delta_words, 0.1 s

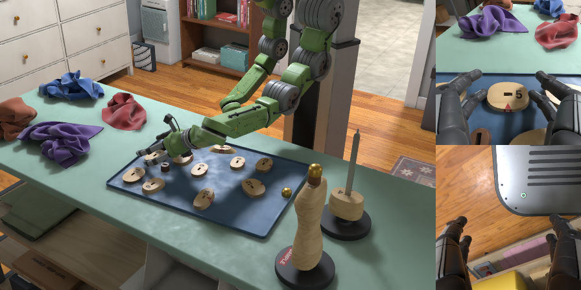R 43 1191 1833, 0 100 0, 50 0 -87, 126, tips 18 -74 147, 18 74 147, -18 74 147, -18 -74 147. L -207 812 1297, -76 50 42, 49 -1 87, 84, tips 18 50 146, 18 -50 147, -18 -43 147, -18 43 147. Base. Camera 1627, -1 52 85, 100 1 0

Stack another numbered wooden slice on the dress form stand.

R right 0 tipaway 0t500500500r500500500 L right 6 up 27 near 4 ccw 1i500500499m500509499r500491499 B500500500
